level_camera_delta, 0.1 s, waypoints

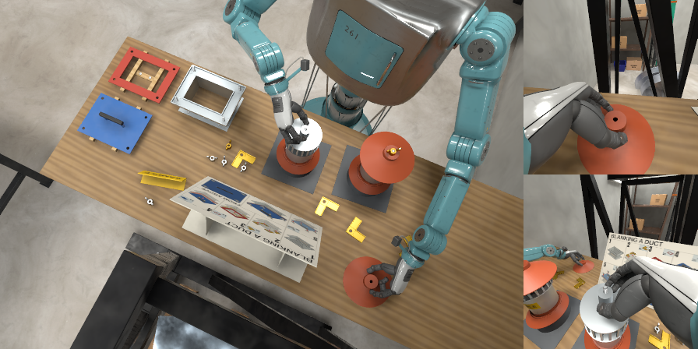R 124 993 416, 62 77 -17, -27 1 -96, 33, tips 15 23 124, 21 70 125, 5 72 125. L 348 1210 7, -63 78 -3, -5 0 100, 31, tips 15 -15 125, 15 -78 125, 6 -44 75. Base. Camera 1251, 1 96 28, 100 -1 0

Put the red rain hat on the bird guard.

R494490503500498500513t500492500i500506500m500507500 L501499500500500500488t500491500i500509500m501500500 B500499500
